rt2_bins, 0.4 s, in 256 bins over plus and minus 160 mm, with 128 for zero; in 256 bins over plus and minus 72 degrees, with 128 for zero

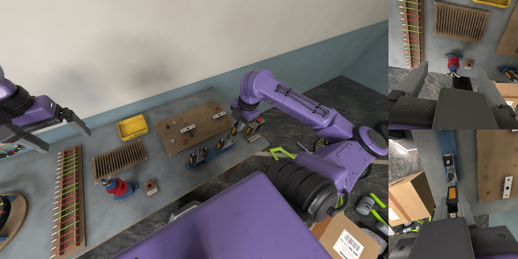R 330 -350 174, 0 0 -100, 100 4 0, 21. L 443 201 312, 0 0 -100, 0 -100 0, 94. Base. Head -27 55. Camera 115 -33 621, 52 -26 -82, -45 -89 0

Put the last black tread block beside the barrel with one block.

0 127 128 95 128 128 128 221 128 128 128 128 128 128 0 128 128 128 128 128
